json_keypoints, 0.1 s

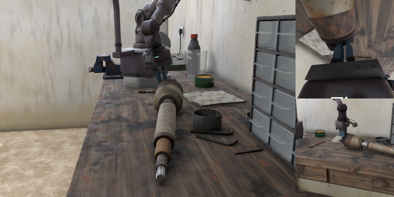R 234 -357 978, 16 15 -98, -92 -34 -21, 9. Camera 626 -1290 1169, -42 87 -25, 90 43 -2
{"arm": {"points": [214.3, -375.2, 1095.3, 247.3, -352.4, 981.3, 220.5, -362.3, 975.2]}}

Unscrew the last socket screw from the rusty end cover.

{"arm": {"points": [213.7, -376.0, 1095.7, 243.4, -354.1, 981.1, 225.0, -360.7, 976.8]}}
